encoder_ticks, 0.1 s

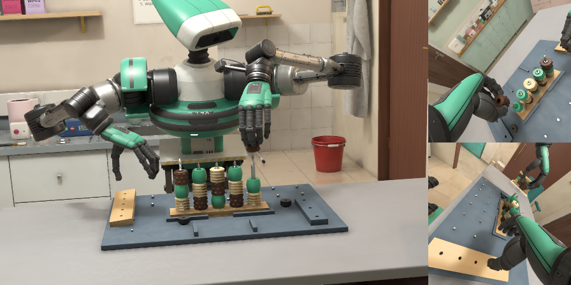R joints 71 60 -49 99 108 -79 -46, 505 -199 114, -1 8 -100, 17 98 7, 73, tips 15 3 124, 21 90 126, 4 91 126, -12 90 122, -28 92 108. L joints 109 43 -81 104 75 -76 42, 563 84 197, -1 2 -100, -94 34 1, 28, tips 15 -26 124, 21 -67 125, 4 -70 125, -12 -63 122, -28 -66 109. Torso joints 188. Base. Camera 1998 -119 490, -98 8 -20, 9 99 -5
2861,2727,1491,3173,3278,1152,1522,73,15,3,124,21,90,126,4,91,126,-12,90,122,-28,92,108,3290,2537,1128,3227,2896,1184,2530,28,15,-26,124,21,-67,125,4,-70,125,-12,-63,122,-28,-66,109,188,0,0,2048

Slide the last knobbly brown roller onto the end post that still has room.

2814,2740,1494,3126,3315,1121,1376,72,15,3,124,21,90,126,4,91,126,-12,90,122,-28,93,108,3291,2538,1128,3229,2896,1184,2531,12,15,-31,124,21,-65,125,4,-68,125,-13,-63,122,-28,-66,109,188,0,0,2048
